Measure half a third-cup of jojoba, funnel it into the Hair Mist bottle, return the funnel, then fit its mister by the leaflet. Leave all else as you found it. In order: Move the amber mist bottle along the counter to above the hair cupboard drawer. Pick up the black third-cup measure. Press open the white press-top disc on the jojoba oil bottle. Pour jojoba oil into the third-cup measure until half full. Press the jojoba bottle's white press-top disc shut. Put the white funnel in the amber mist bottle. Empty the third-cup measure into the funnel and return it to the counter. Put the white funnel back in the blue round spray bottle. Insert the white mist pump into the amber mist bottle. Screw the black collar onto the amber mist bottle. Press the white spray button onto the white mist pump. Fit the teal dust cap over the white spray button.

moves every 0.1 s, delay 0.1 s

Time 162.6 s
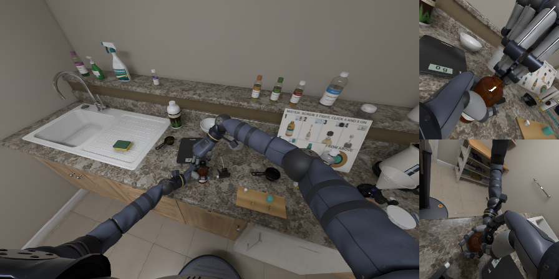C545 R491637344496600498415496448026t515524624i523565625m506566625r490543555l478541550e562580302 L498660346595531498498500400017t515478623i522443624m505448624r488437620l473426609e409626259 E508545

hold
hold
hold
hold
hold
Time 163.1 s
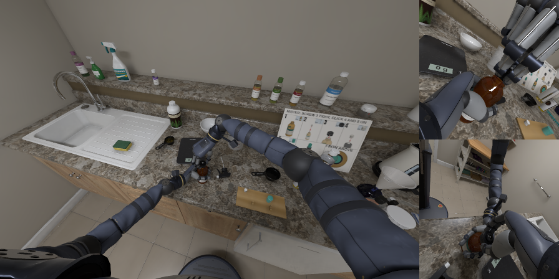C545 R491637344496600498415496448026t515524624i523565625m506566625r490543555l478541551e562580302 L498660346595531498498500400017t515478623i522443624m505448624r488437620l473426609e409626259 E508545

R500504500
R500507500500502500500
R499505499500512500500
R500502499500523500500e529503495
R501501499500533500500t502516495i499493498m500491497
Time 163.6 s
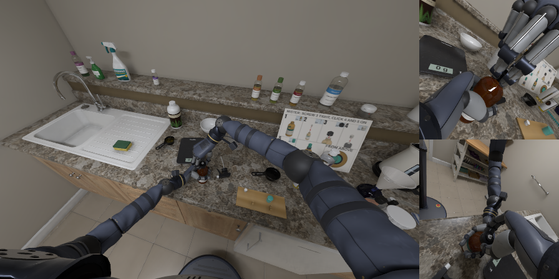C545 R490639344496600499411496455026t515525624i523565625m506566625r490543555l478541550e565582302 L498660346595531498498500400017t515478623i522443624m505448624r488437620l473426609e409626259 E508545

R501501499500541500500t502519494i499491498m500490496
R500502499500541501500t502520494m500489496
R499502499500537501500
R499502499500534500500e516498495
R499502499500534500500e509510493
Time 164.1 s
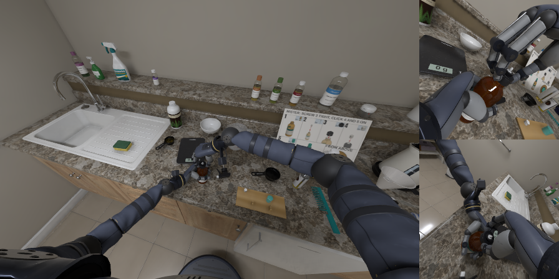C545 R490639345496600502403496522026t514525624i524565625m507566625r490543555l478541550e582580298 L498660346595531498497500400017t515478623i522443624m505448624r488437620l473426609e409626259 E508545

R499502499500535500500
R499502499500536500500
R499502500500541500500t504520494m499489496
R498502500500547500500
R498502500500550500500
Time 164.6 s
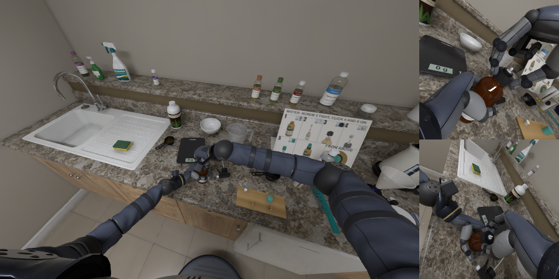C545 R490639345497600504433495574026t513525624i524565625m507566625r490543555l478541550e582587295 L498660346595531498498500400017t515478623i522443624m505448624r488437620l473426609e409626258 E508545

R498502501500550499500
R499502501500550499500e453513502
R499502500500550499500t505520495i498491497e451505503
R499502500500549499500e451490508
R500502500500547499500e454477512
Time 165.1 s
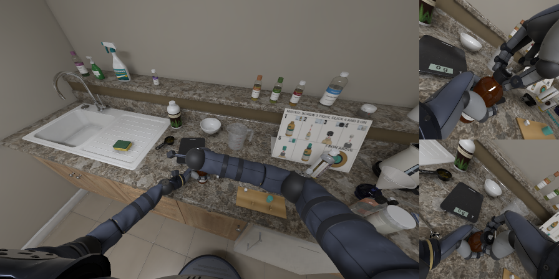C545 R490639345501600504529496596026t514525624i523565625m507566625r490543555l478541550e560596295 L498660346595531498498500400017t515478623i522443624m505448624r488437620l473426609e409626258 E508545

R501501501500539499500e461476510 Lt504474494i498515495
R501501501500529499500e471483505
R501501500500516499500
hold
hold
